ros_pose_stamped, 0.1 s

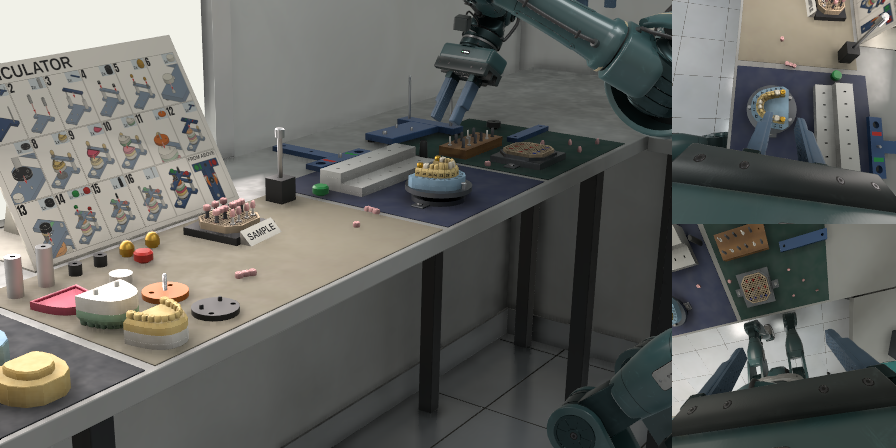R 325 -136 291, 0 0 -100, 0 -100 0, 110. L 422 210 134, 10 56 -82, 98 -18 0, 31. Base. Camera -544 1789 553, 57 -76 -31, -80 -61 0
right_pose: {position: {x: 0.3254, y: -0.1357, z: 0.2905}, orientation: {x: 1.000, y: -0.001, z: 0.000, w: 0.000}}
right_gripper: {position: 0.1100}
left_pose: {position: {x: 0.4223, y: 0.2096, z: 0.1343}, orientation: {x: -0.733, y: -0.612, z: -0.227, w: 0.193}}
left_gripper: {position: 0.0314}
base: {forward: 0.0000, left: 0.0000, turn_left: 0.000}

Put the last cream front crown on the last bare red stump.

right_pose: {position: {x: 0.3254, y: -0.1355, z: 0.2908}, orientation: {x: 1.000, y: -0.001, z: 0.000, w: 0.000}}
left_pose: {position: {x: 0.4450, y: 0.1803, z: 0.1553}, orientation: {x: -0.733, y: -0.611, z: -0.227, w: 0.191}}
